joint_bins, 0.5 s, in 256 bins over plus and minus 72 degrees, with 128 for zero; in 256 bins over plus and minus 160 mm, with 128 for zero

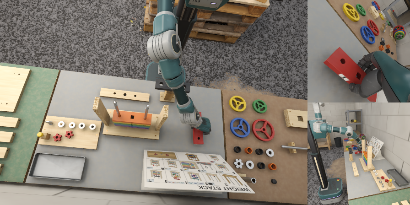R joints 81 -1 -140 52 -3 28 75, 576 120 42, 15 3 -99, -14 99 1, 42, tips 18 19 124, 21 77 126, 4 76 126, -13 76 121, -28 72 109. Torso joints 764. Base. Camera 791 -202 933, -35 7 -93, -8 99 10

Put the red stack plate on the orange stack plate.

148 155 142 175 121 108 145 73 128 128 128 128 128 128 128 128 128 128 128 128 128 128 128 128 128 128 128
